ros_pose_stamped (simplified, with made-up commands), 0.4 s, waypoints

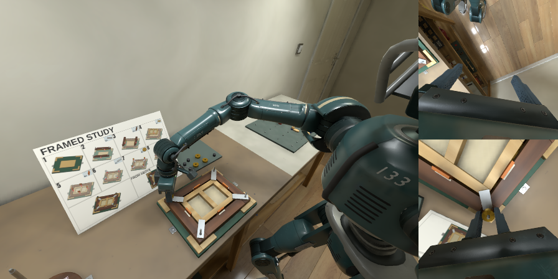R 577 -153 862, 0 0 -100, 4 100 0, 27. L 348 290 1056, 0 0 -100, 0 100 0, 110. Base. Camera 482 296 1432, -6 -82 -57, -100 3 6
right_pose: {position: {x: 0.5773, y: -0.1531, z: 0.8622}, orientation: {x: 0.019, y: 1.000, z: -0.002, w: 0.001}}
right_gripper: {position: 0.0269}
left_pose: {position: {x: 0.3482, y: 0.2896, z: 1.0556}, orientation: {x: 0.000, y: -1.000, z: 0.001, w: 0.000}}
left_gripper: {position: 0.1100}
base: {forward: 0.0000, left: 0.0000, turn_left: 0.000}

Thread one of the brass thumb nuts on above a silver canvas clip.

right_pose: {position: {x: 0.5779, y: -0.1522, z: 0.8602}, orientation: {x: 0.484, y: 0.875, z: 0.000, w: 0.002}}
right_gripper: {position: 0.0153}
left_pose: {position: {x: 0.3487, y: 0.2897, z: 1.0566}, orientation: {x: 0.000, y: -1.000, z: 0.000, w: 0.000}}
base: {forward: 0.0000, left: 0.0001, turn_left: 0.000}
